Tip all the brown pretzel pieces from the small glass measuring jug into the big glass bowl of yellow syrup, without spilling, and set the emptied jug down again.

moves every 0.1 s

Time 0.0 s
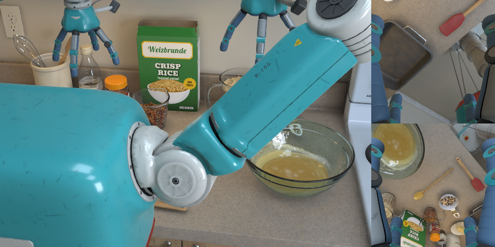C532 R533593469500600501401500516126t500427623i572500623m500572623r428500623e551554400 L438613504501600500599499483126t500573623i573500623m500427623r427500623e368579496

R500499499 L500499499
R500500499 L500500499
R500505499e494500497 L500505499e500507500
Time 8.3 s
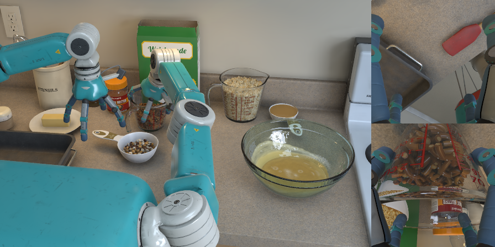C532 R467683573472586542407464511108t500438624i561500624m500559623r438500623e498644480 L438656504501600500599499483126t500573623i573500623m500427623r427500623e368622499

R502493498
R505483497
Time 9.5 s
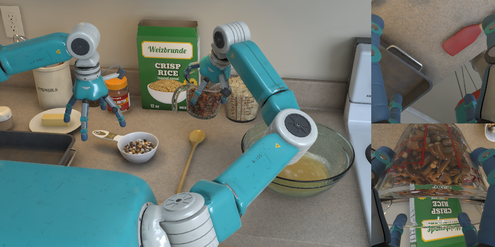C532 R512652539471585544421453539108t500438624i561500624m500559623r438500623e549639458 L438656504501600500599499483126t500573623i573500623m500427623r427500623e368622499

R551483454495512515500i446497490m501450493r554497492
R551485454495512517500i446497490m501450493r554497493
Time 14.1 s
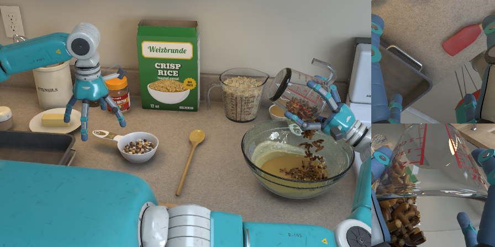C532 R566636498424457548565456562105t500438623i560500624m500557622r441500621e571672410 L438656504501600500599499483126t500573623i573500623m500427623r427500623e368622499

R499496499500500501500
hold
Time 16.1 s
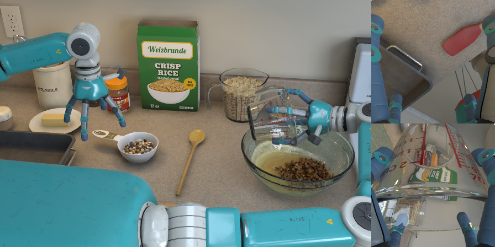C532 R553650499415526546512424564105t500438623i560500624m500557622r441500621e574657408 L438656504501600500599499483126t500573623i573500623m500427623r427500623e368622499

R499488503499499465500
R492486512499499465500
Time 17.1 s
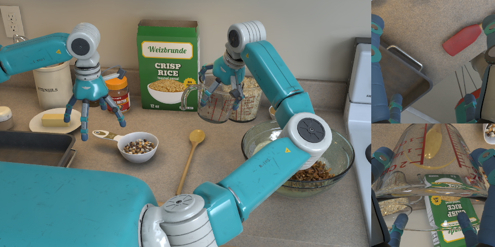C532 R514652535475588540427456552105t500438623i560500623m500557622r441500621e555638452 L438656505501600500599499483126t500573623i573500623m500427623r427500623e368622499

R444511543504492486500
R445513542503491489500
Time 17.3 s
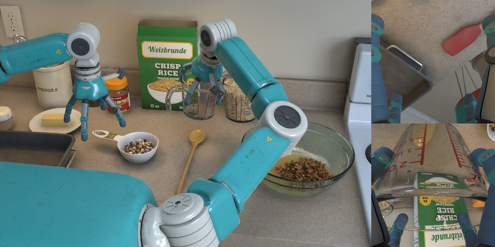C532 R503655545482590541420463546105t500438623i560500623m500557622r441500621e545637462 L438656504501600500599499483126t500573623i573500623m500427623r427500623e368622499

R445516542503491491500
R445520540503492494500
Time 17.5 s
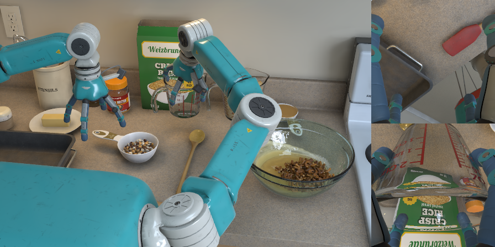C532 R491659554485590541415467540105t500438623i560500623m500557622r441500621e533636470 L438656504501600500599499483126t500573623i573500623m500427623r427500623e368622499

R445523537502493497500
R448529533501494499500
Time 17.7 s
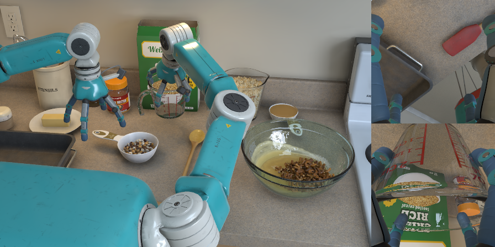C532 R480665562485590541412469536105t500438623i560500623m500557622r441500621e520637476 L438656504501600500599499483126t500573623i573500623m500427623r427500623e368622499

R454533528501495500500
R468533520500497501500
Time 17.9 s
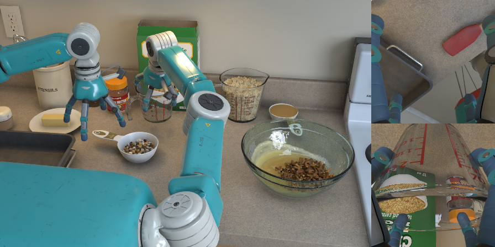C532 R471673568484590541411469533105t500438623i560500623m500557622r441500621e506639479 L438656505501600500599499483126t500573623i573500623m500427623r427500623e368622499

R482529512
R492521505
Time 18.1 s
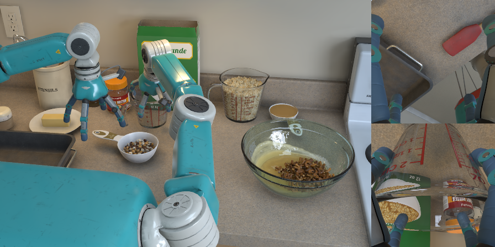C532 R468680570484590541411469533105t500438623i560500623m500557622r441500621e499641480 L438656504501600500599499483126t500573623i573500623m500427623r427500623e368622499

R497513501
R499507499
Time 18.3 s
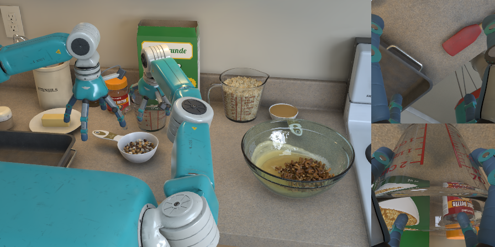C532 R467682571483590541411469533105t500438623i560500623m500557622r441500621e497643480 L438656504501600500599499483126t500573623i573500623m500427623r427500623e368622499

R500504498
hold
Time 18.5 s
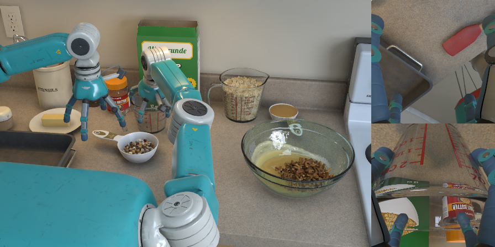C532 R467683571483590541411469533105t500438623i560500623m500557622r441500621e498644480 L438656504501600500599499483126t500573623i573500623m500427623r427500623e368622499

hold
hold
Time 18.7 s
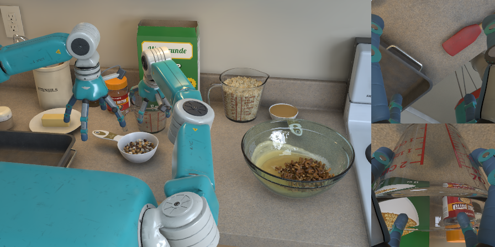C532 R467683571483590541411469533105t500438623i560500623m500557622r441500621e498644480 L438656504501600500599499483126t500573623i573500623m500427623r427500623e368622499

hold
R499499499t500534498i453500492m500457493r544500494
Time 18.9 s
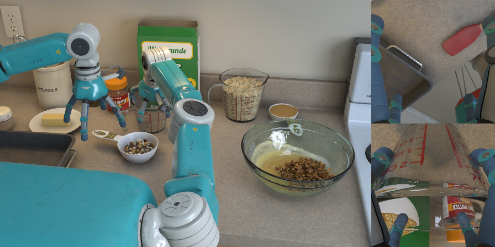C532 R468683571483590541411469533105t500438623i560500623m500557622r441500621e498644480 L438656504501600500599499483126t500573623i573500623m500427623r427500623e368623499

Rt500512501i483500501m500484501r516500502
Rt500499500i501500500m500500501r500500501
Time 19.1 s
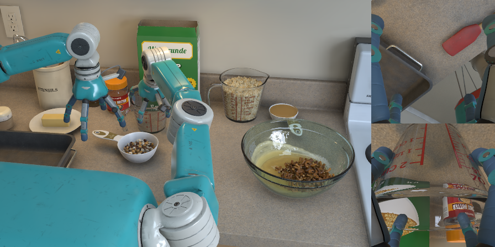C532 R467683571483590541411469533108t500437622i561500623m500558622r439500621e497644480 L438656504501600500599499483126t500573623i573500623m500427623r427500623e368622499

Rt500498500i502500500m500501501r499500501
Rt500497500i503500501m500501501r500500501
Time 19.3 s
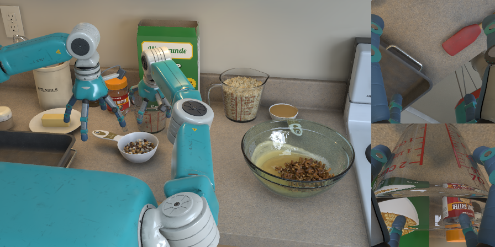C532 R467683570483590541411468533113t500435622i563500623m500561622r436500621e497644480 L438656504501600500599499483126t500573623i573500623m500427623r427500623e368623499

Rt500497500i503500501m500502501r500500501
Rt500491500i510500500m500510500r492500501
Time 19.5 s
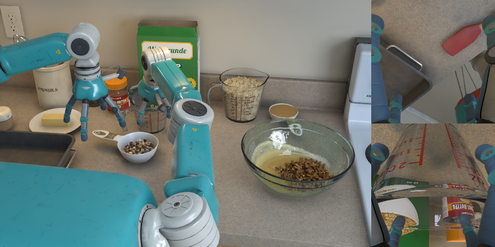C532 R467683570483590541411468533118t500432622i566500624m500563623r434500621e497644480 L438656504501600500599499483126t500573623i573500623m500427623r427500623e368623499

Ri510500499m500514500r490500501
Rt500493500i508500499m500510500r491500501
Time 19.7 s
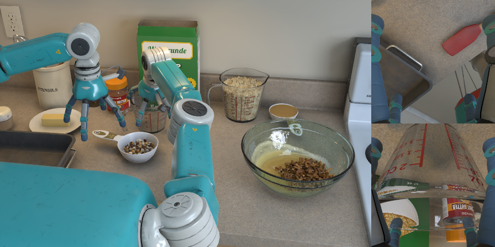C532 R467683570483590541411468533126t500425622i575500622m500574622r426500622e497644480 L438656504501600500599499483126t500573623i573500623m500427623r427500623e368623499

Rm500502500r498500501
R500498499t500501501r503500501
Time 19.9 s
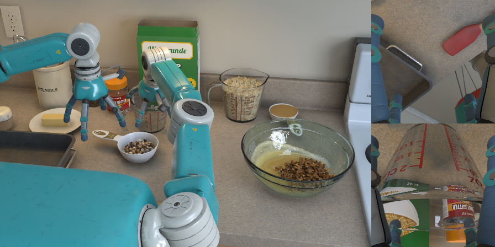C532 R467683570483590541411468533126t500422621i578500622m500574623r423500622e497644480 L438656504501600500599499483126t500573623i573500623m500427623r427500623e368623499

R501492496t500503501i498500501r505500501
R502484492t500504502i496500501r504500501
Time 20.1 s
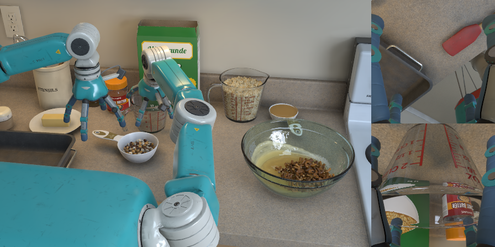C532 R468682570483590541411468533126t500425622i577500622m500573623r427500623e499644480 L438656504501600500599499483126t500573623i573500623m500427623r427500623e368623499

R505472485t500503501i496500501
R508463478r499500500
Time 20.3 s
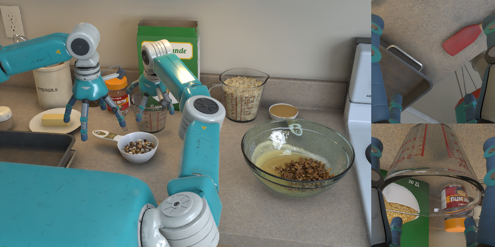C532 R469675566483590541411468533126t500427623i574500623m500573623r428500623e504642480 L438656504501600500599499483126t500573623i573500623m500427623r427500623e368623499

R510461470i499500500r499500500
R510465463
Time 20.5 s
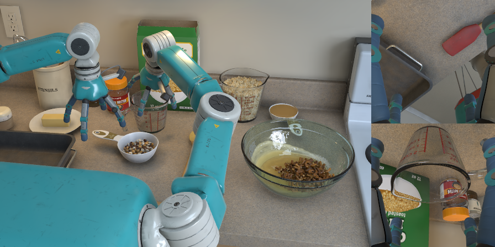C532 R471667560483590541411468533126t500427623i573500623m500573623r427500623e512639478 L438656504501600500599499483126t500573623i573500623m500427623r427500623e368623499

R510473458
R508481457
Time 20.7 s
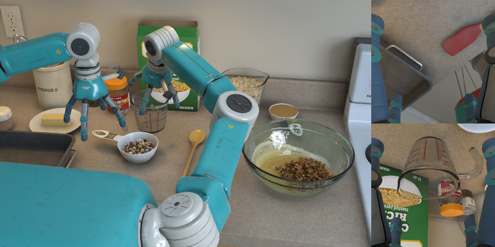C532 R473662551483590541411468533126t500427623i573500623m500573623r427500623e521637475 L438656504501600500599499483126t500573623i573500623m500427623r427500623e368623499

R506488466
R503494477
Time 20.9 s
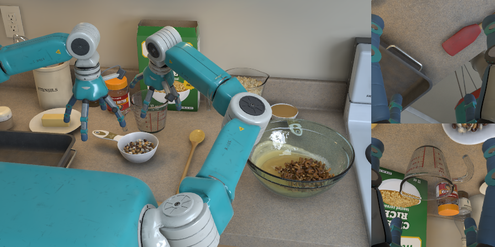C532 R474660544483590541411468533126t500427623i573500623m500573623r427500623e528637472 L438656504501600500599499483126t500573623i573500623m500427623r427500623e368623499

R501497489
R500498496
